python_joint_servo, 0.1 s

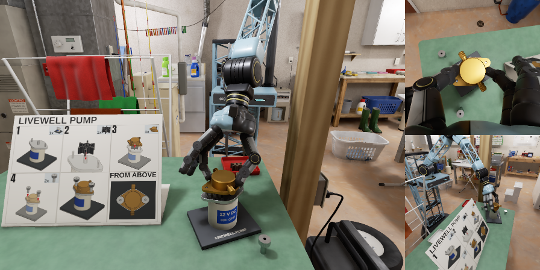R joints -24 43 -27 96 35 12 70, 920 31 1027, 56 -10 -82, -8 -99 7, 53, tips 0 -39 176, 30 94 177, 0 37 178, -30 95 176. Torso joints 565. Base. Camera 1400 73 1316, -92 -18 -36, -19 98 -1
arm.servo_j([-0.412, 0.756, -0.466, 1.674, 0.618, 0.211, 1.218])
arm.gripper.move(0.053)
arm.move_thumb(0.000, -0.039, 0.176)
arm.move_index(0.030, 0.094, 0.177)
arm.move_middle(0.000, 0.037, 0.178)
arm.move_ring(-0.030, 0.095, 0.176)
torso.move(0.565)
base.move(0.000, 0.000, 0.000)

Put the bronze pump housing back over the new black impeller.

arm.servo_j([-0.407, 0.759, -0.456, 1.678, 0.621, 0.200, 1.215])
arm.gripper.move(0.039)
arm.move_thumb(0.000, -0.024, 0.173)
arm.move_middle(0.000, 0.013, 0.172)
